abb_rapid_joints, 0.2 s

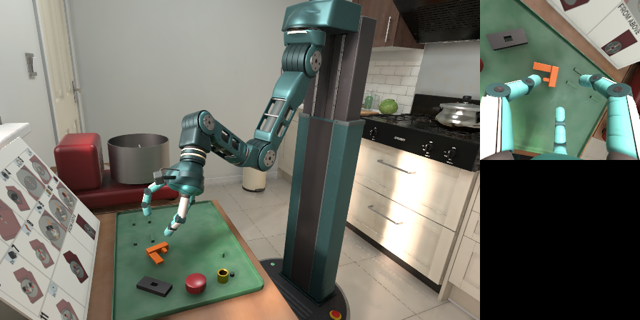R joints -8 26 98 24 -92 107, 597 82 90, 39 -20 -90, -20 -97 14, 72, tips 0 -44 152, 38 22 152, -39 22 153. Torso joints 613. Base. Camera 824 664 445, -58 -75 -31, -80 60 4
MoveAbsJ [-8.3,26.5,98.1,23.7,-92.3,107.2], vmax, fine, tool0;
g_MoveTo 71.7;
Set_thumb [0.0,-44.1,152.1];
Set_index [37.6,21.7,151.9];
Set_middle [-38.9,22.4,152.8];
Set_torso [613.5];
Set_base [0.0,0.0,0.0];

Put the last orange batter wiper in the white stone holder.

MoveAbsJ [-4.6,22.6,101.7,32.2,-97.3,87.5], vmax, fine, tool0;
g_MoveTo 72.1;
Set_index [37.9,22.0,151.9];
Set_middle [-39.1,22.2,152.8];
